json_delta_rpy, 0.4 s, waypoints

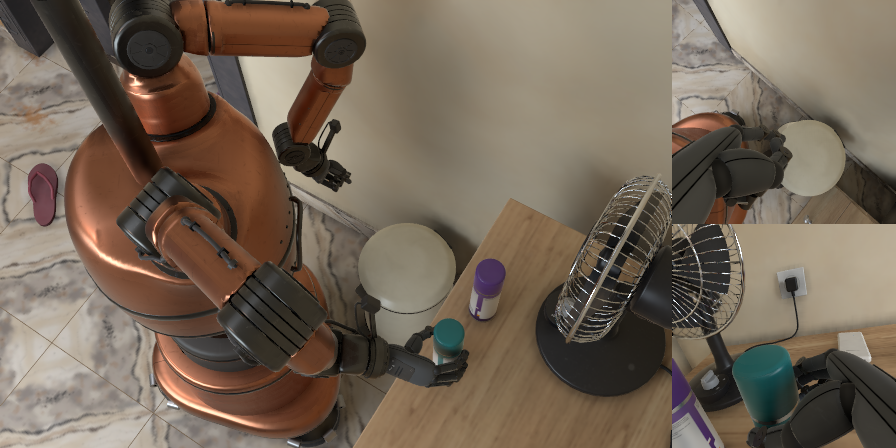R 394 -380 1062, 76 43 -49, 49 -87 0, 45, tips 13 9 105, 18 66 106, 3 67 106, -10 65 102. L 333 134 712, 71 -46 -53, 27 -53 81, 0, tips 27 -66 79, 24 -92 102, 4 -33 54, -8 -32 49. Camera 232 -766 2291, 2 46 -89, 98 -20 -8

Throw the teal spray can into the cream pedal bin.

{"right": {"position": {"x": -0.4, "y": 1.0, "z": 5.6}, "rotation": {"roll": 0.0, "pitch": 0.0, "yaw": 0.2}, "grip": 0.33, "thumb": {"thumb_x": 0.9, "thumb_y": 21.9, "thumb_z": -3.9}, "index": {"index_x": 0.1, "index_y": -10.5, "index_z": -1.6}, "middle": {"middle_x": 0.0, "middle_y": -5.9, "middle_z": -2.0}, "ring": {"ring_x": -0.1, "ring_y": -1.5, "ring_z": -0.5}}, "left": {"thumb": {"thumb_x": 0.0, "thumb_y": -0.6, "thumb_z": -0.1}, "index": {"index_x": -0.1, "index_y": 0.0, "index_z": 0.0}, "middle": {"middle_x": 0.0, "middle_y": 0.0, "middle_z": -0.1}, "ring": {"ring_x": 0.0, "ring_y": 0.0, "ring_z": -0.1}}}
